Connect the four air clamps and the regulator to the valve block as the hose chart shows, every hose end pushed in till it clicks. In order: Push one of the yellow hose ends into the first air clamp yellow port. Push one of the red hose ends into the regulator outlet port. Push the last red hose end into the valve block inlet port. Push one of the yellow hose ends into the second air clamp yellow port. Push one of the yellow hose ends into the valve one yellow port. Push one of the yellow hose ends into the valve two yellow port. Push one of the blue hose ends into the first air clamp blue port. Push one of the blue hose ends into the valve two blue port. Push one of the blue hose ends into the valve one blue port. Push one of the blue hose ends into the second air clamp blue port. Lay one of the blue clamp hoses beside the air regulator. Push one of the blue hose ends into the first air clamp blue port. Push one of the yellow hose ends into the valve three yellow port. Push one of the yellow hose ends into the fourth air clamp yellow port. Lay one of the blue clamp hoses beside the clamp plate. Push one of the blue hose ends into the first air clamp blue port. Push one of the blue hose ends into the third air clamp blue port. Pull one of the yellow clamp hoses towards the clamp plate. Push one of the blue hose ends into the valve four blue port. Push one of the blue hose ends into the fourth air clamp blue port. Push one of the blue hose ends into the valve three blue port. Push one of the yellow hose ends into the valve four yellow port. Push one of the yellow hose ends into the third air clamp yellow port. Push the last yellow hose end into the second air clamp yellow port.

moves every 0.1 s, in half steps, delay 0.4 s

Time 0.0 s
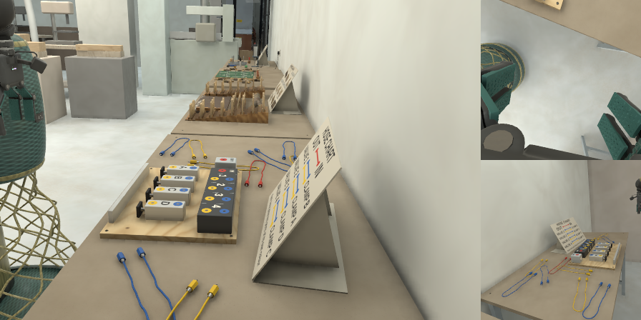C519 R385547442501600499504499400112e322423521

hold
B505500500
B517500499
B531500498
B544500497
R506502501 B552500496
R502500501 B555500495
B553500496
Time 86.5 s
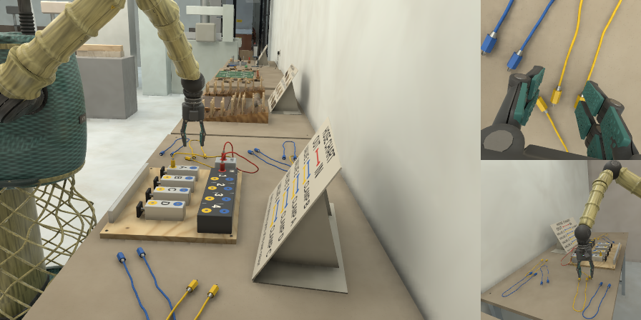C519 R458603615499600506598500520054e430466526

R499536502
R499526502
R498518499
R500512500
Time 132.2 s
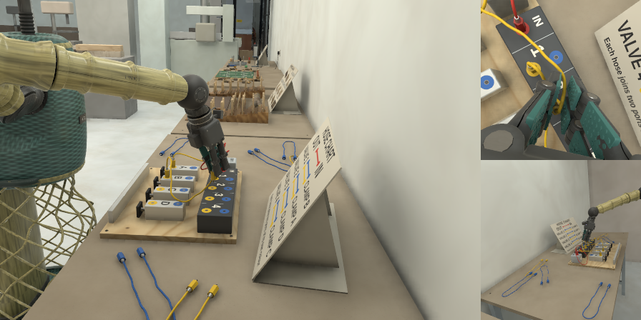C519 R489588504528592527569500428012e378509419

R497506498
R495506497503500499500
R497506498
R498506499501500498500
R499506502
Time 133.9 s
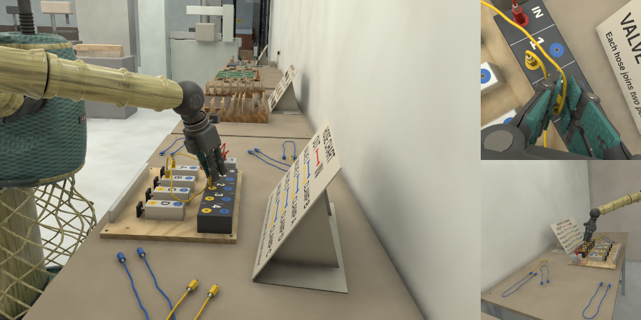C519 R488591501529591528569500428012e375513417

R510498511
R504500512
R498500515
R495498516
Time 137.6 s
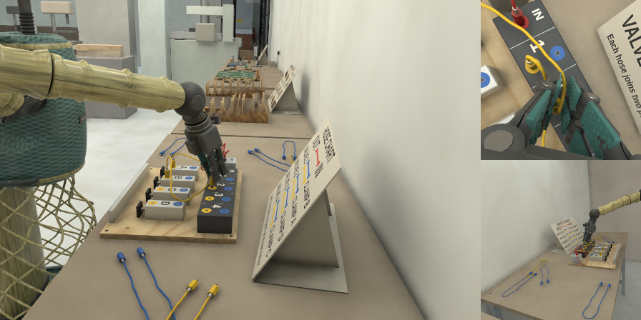C519 R488592503529591528569500428012e376513418

R501518503496500507500
R501520503497500505500
R501522503497500505500
R501524503498500503500
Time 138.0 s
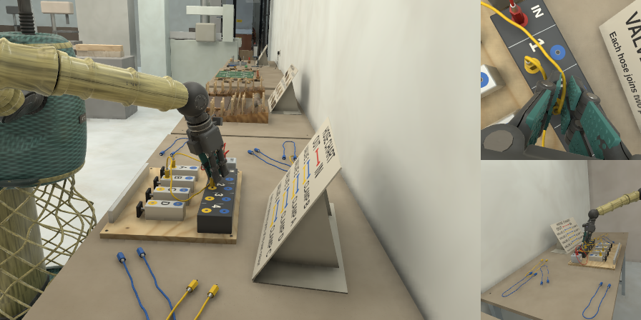C519 R489593503527593525569500428012e379510420

hold
R500524500502502501500
hold
hold
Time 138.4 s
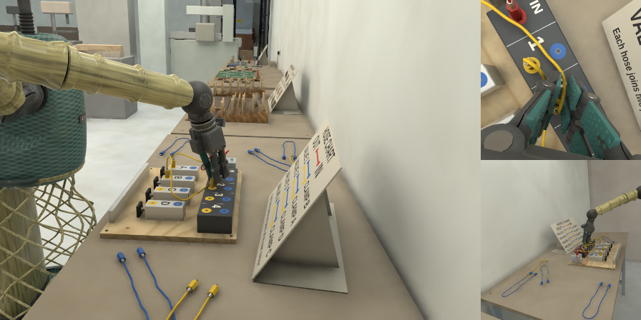C519 R489594504523595521569499428012e383507423

R498522499505500499500
R498522499507500497500
R497522498508500495500
R497522498508500495500
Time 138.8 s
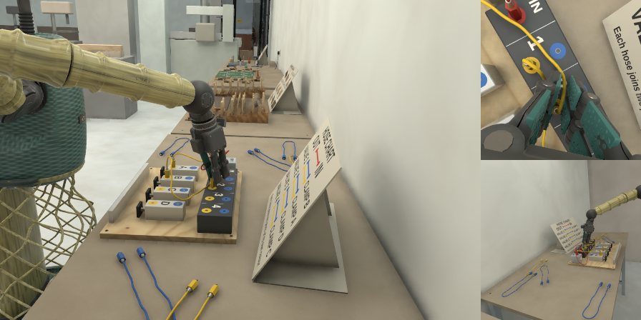C519 R489594504522595520569499428012e384506423

R498514499508500495500
R498514499506500494500
R498514499505500496500
R498514499507500497500
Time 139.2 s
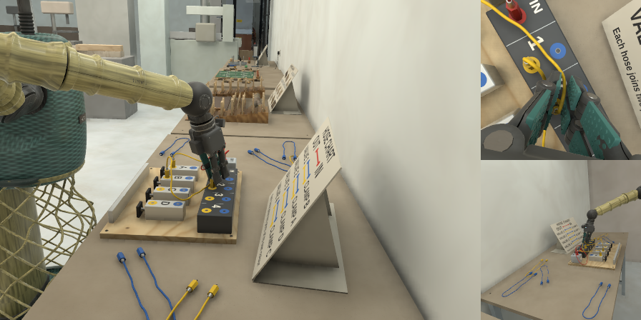C519 R489594503525594523569500428012e380509421

R497514498508500495500
R497514498506500494500
R497514498506500494500
R497514498505500496500
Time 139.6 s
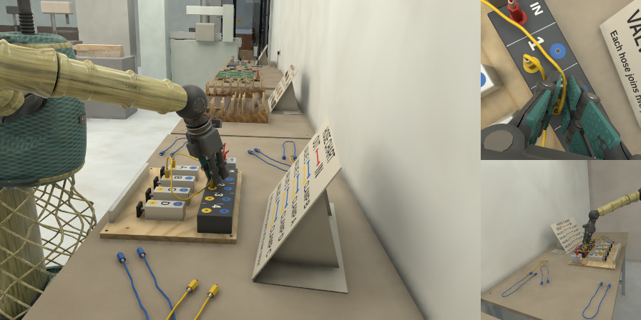C519 R488594503529592527569500428012e378512418

R497514498507500497500
R495514497508500495500
R495514497506502494500
R495514497505502496500
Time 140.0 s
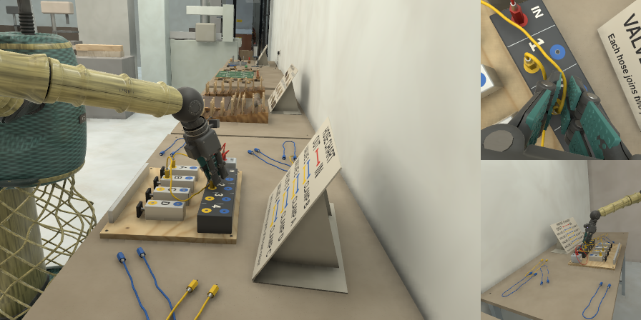C519 R488594503533589531569499428012e374515416

R498512499501500503500
R499510502496500507500
R501506503492500509500
R501502503492500509500
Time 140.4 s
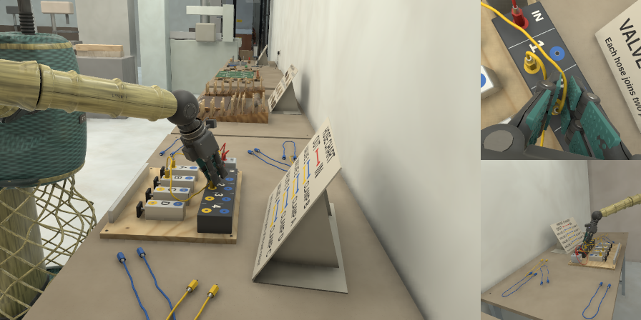C519 R488594502536587534569499428012e372518414

R499500502496500507500
R497496501497500505500
R497494501497500505500
R499494502495502504500
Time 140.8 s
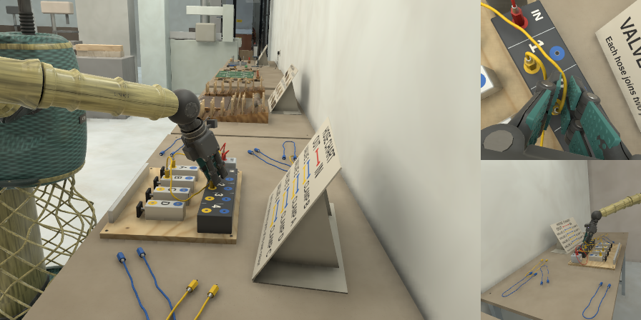C519 R488594502534589532569499428012e373516416

hold
R497492501498500503500
Re501504498
R497492501499500502500
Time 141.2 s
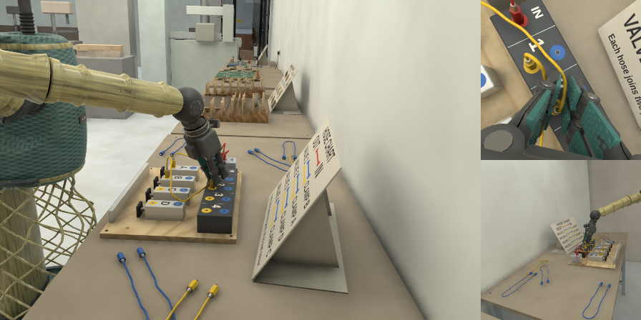C519 R488594503531590530569500428012e376513417

hold
R497494501
R497504501
R497514501
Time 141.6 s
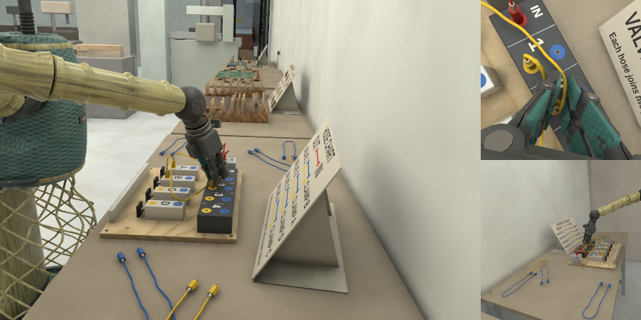C519 R489594503529591529569501428012e377513418

R497518501
hold
R498510499
R498504499501500503513
